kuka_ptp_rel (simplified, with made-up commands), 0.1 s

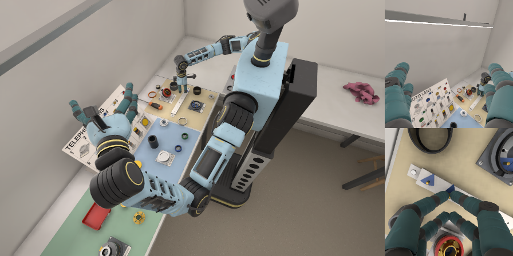R joints 48 42 -67 95 -120 85 108, 466 -194 53, 0 0 -100, -50 87 0, 1, tips 18 -8 131, 19 10 131, -19 7 130, -19 -6 130. L joints 18 60 53 103 120 -89 72, 378 412 603, 69 -72 -7, -72 -69 6, 112, tips 19 66 131, 19 -66 131, -19 -66 131, -19 66 131. Torso joints 786. Base. Camera 70 616 937, 21 -52 -83, -93 -37 0

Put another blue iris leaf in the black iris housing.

R: PTP_REL {A1 0.39, A2 1.14, A3 -1.42, A4 2.23, A5 0.24, A6 -0.55, A7 -9.15}
R: GRIP(0.0)
